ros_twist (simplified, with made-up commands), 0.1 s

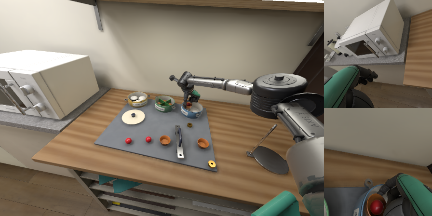R 643 -432 55, 0 0 -100, 35 -94 0, 26, tips 14 19 124, 15 77 125, 7 44 66, -10 41 59, -22 41 54. L 418 331 313, 0 0 -100, -98 -17 0, 96, tips 15 12 123, 21 -106 124, 4 -106 125, -13 -107 122, -28 -104 102. Base. Camera 150 -34 460, 74 -32 -59, -36 -93 5

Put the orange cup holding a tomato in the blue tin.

right_twist: {linear: {x: 0.002, y: 0.001, z: -0.046}, angular: {x: 0.00, y: 0.00, z: 0.00}}
right_gripper: {position: 0.012}
right_thumb: {thumb_x: 0.000, thumb_y: 0.000, thumb_z: 0.000}
right_index: {index_x: 0.000, index_y: 0.000, index_z: 0.000}
right_middle: {middle_x: 0.000, middle_y: 0.000, middle_z: 0.000}
right_ring: {ring_x: 0.000, ring_y: 0.000, ring_z: 0.000}
right_little: {little_x: 0.000, little_y: 0.000, little_z: 0.000}
left_twist: {linear: {x: 0.000, y: 0.000, z: 0.000}, angular: {x: 0.00, y: 0.00, z: 0.00}}
left_gripper: {position: 0.096}
left_thumb: {thumb_x: 0.000, thumb_y: 0.000, thumb_z: 0.000}
left_index: {index_x: 0.000, index_y: 0.000, index_z: 0.000}
left_middle: {middle_x: 0.000, middle_y: 0.000, middle_z: 0.000}
left_ring: {ring_x: 0.000, ring_y: 0.000, ring_z: 0.000}
left_little: {little_x: 0.000, little_y: 0.000, little_z: 0.000}
cmd_vel: {linear: {x: 0.000, y: 0.000}, angular: {z: 0.00}}
